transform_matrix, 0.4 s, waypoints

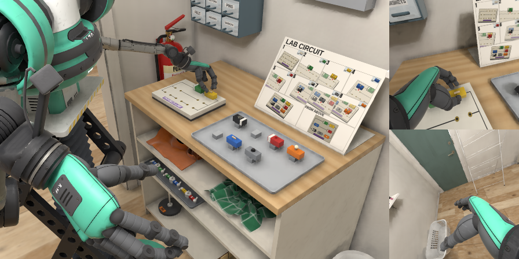R 348 -446 425, 71 48 -51, 43 -87 -23, 96, tips 15 -12 123, 21 106 124, 4 106 125, -13 107 122, -28 104 102. L 335 565 73, 39 -29 -88, -64 -76 -3, 23, tips 15 -28 124, 24 -66 125, 6 -67 125, -10 -43 56, -22 -42 51. Base. Camera 434 -776 766, -10 83 -56, 99 11 -2
right matrix: 0.558 0.432 0.709 0.348 0.059 -0.873 0.485 -0.446 0.828 -0.229 -0.512 0.425; gripper: 0.096; thumb: 0.015 -0.012 0.123; index: 0.021 0.106 0.124; middle: 0.004 0.106 0.125; ring: -0.013 0.107 0.122; little: -0.028 0.104 0.102
left matrix: 0.660 -0.645 0.385 0.335 -0.577 -0.764 -0.290 0.565 0.481 -0.031 -0.876 0.073; gripper: 0.023; thumb: 0.015 -0.028 0.124; index: 0.024 -0.066 0.125; middle: 0.006 -0.067 0.125; ring: -0.010 -0.043 0.056; little: -0.022 -0.042 0.051
base: 0.000 0.000 0.000

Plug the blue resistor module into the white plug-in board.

right matrix: 0.557 0.432 0.709 0.347 0.058 -0.872 0.485 -0.446 0.828 -0.229 -0.511 0.424
left matrix: 0.645 -0.658 0.389 0.349 -0.586 -0.752 -0.300 0.502 0.490 -0.034 -0.871 0.114; gripper: 0.054; thumb: 0.015 -0.011 0.124; index: 0.024 -0.083 0.125; middle: 0.006 -0.083 0.125; ring: -0.010 -0.040 0.061; little: -0.021 -0.040 0.056
base: 0.000 0.000 -0.001
